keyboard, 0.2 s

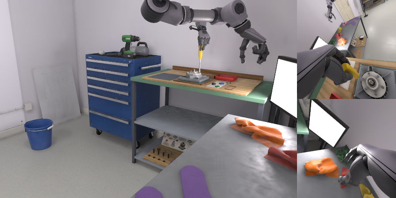R 444 123 1011, 0 100 0, 100 0 -2, 53, tips 15 13 124, 24 81 125, 5 81 126, -11 40 66, -27 38 59. L 395 137 1798, -3 100 0, -12 0 99, 21, tips 15 -25 124, 22 -61 126, 5 -62 125, -12 -43 55, -28 -40 51. Base. Camera 1243, 0 29 96, 100 -1 0

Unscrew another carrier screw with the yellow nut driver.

L> r1 e13 x15
